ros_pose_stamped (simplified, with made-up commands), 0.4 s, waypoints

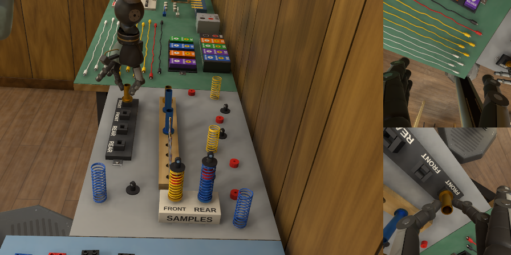R 398 -45 893, -3 6 -100, -57 82 6, 19, tips 0 -20 145, 23 90 139, 0 17 147, -23 90 139. L 445 276 1079, 0 0 -100, 0 -100 0, 126, tips 0 76 145, 23 -74 147, 0 -74 147, -23 -74 147. Base. Camera 153 -1054 1451, 35 76 -55, 93 -37 8
right_pose: {position: {x: 0.3982, y: -0.0447, z: 0.8927}, orientation: {x: 0.299, y: -0.954, z: -0.032, w: 0.003}}
right_gripper: {position: 0.0191}
right_thumb: {thumb_x: 0.0000, thumb_y: -0.0200, thumb_z: 0.1452}
right_index: {index_x: 0.0230, index_y: 0.0902, index_z: 0.1392}
right_middle: {middle_x: 0.0000, middle_y: 0.0168, middle_z: 0.1469}
right_ring: {ring_x: -0.0230, ring_y: 0.0902, ring_z: 0.1392}
left_pose: {position: {x: 0.4454, y: 0.2760, z: 1.0793}, orientation: {x: 1.000, y: 0.001, z: -0.002, w: 0.001}}
left_gripper: {position: 0.1261}
left_thumb: {thumb_x: 0.0000, thumb_y: 0.0757, thumb_z: 0.1449}
left_index: {index_x: 0.0230, index_y: -0.0740, index_z: 0.1465}
left_middle: {middle_x: 0.0000, middle_y: -0.0740, middle_z: 0.1465}
left_ring: {ring_x: -0.0230, ring_y: -0.0740, ring_z: 0.1465}
base: {forward: 0.0000, left: 0.0000, turn_left: 0.000}

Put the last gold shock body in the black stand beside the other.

right_pose: {position: {x: 0.4130, y: -0.0474, z: 0.9339}, orientation: {x: 0.299, y: -0.954, z: -0.030, w: 0.010}}
right_gripper: {position: 0.0399}
right_thumb: {thumb_x: 0.0000, thumb_y: -0.0300, thumb_z: 0.1452}
right_index: {index_x: 0.0230, index_y: 0.0948, index_z: 0.1358}
right_middle: {middle_x: 0.0000, middle_y: 0.0276, middle_z: 0.1470}
right_ring: {ring_x: -0.0230, ring_y: 0.0948, ring_z: 0.1358}
left_pose: {position: {x: 0.4459, y: 0.2757, z: 1.0792}, orientation: {x: 1.000, y: 0.001, z: -0.001, w: 0.000}}
base: {forward: -0.0001, left: 0.0001, turn_left: 0.000}
